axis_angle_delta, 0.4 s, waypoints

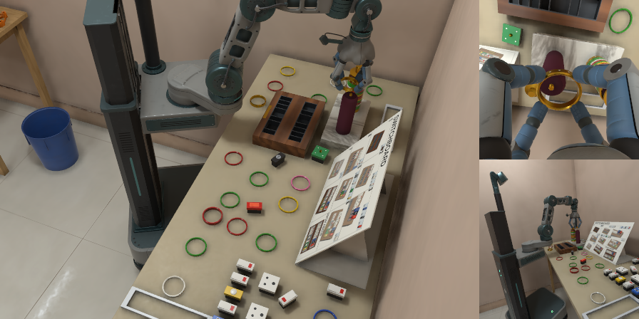R 554 -179 229, -1 0 -100, 90 43 0, 54, tips 0 -36 157, 37 0 157, 0 36 157, -36 0 157. Base. Camera 83 -1279 1134, 8 67 -74, 99 -12 0

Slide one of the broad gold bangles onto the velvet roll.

position: 0.6 -1.6 -1.3; rotation: -0.84 -0.54 -0.07 0.4; gripper: 3.9; thumb: 0.0 0.8 -0.2; index: -1.4 0.0 -0.4; middle: 0.0 -1.4 -0.5; ring: 1.4 0.0 -0.4
base: 0.1 0.0 0.0
